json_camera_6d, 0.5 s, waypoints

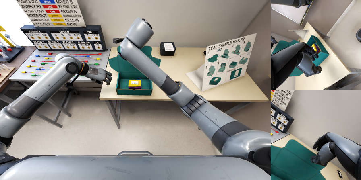R 1 -245 561, 1 23 97, 1 -97 23, 26, tips 17 25 123, 25 67 124, 6 69 124, -15 70 121. L -191 -47 632, 0 28 96, -100 -1 1, 31, tips 17 -24 123, 26 -71 124, 6 -72 124, -15 -72 121. Base. Head 0 55. Camera 1483, 0 -57 -82
{"right": {"position": [0.001, -0.245, 0.561], "rotation": [-1.000, -0.010, 0.008, 0.012, -0.974, 0.227], "gripper": 0.026, "thumb": [0.017, 0.025, 0.123], "index": [0.025, 0.067, 0.124], "middle": [0.006, 0.069, 0.124], "ring": [-0.015, 0.070, 0.121]}, "left": {"position": [-0.191, -0.047, 0.632], "rotation": [-0.012, 0.961, -0.276, -1.000, -0.010, 0.008], "gripper": 0.031, "thumb": [0.017, -0.024, 0.123], "index": [0.026, -0.071, 0.124], "middle": [0.006, -0.072, 0.124], "ring": [-0.015, -0.072, 0.121]}, "base": [0.000, 0.000, 0.000], "head": [0.002, 0.961]}

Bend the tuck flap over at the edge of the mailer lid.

{"right": {"position": [0.002, -0.249, 0.581], "rotation": [-1.000, -0.011, 0.006, 0.012, -0.974, 0.226], "gripper": 0.009, "thumb": [0.018, 0.035, 0.122], "index": [0.025, 0.062, 0.123], "middle": [0.006, 0.064, 0.124], "ring": [-0.014, 0.066, 0.121]}, "left": {"position": [-0.125, -0.041, 0.679], "rotation": [-0.008, 0.974, -0.228, -1.000, -0.005, 0.013], "gripper": 0.026, "thumb": [0.017, -0.027, 0.123], "index": [0.026, -0.068, 0.124], "middle": [0.006, -0.069, 0.124], "ring": [-0.015, -0.069, 0.121]}, "base": [0.000, 0.000, 0.000], "head": [0.003, 0.961]}
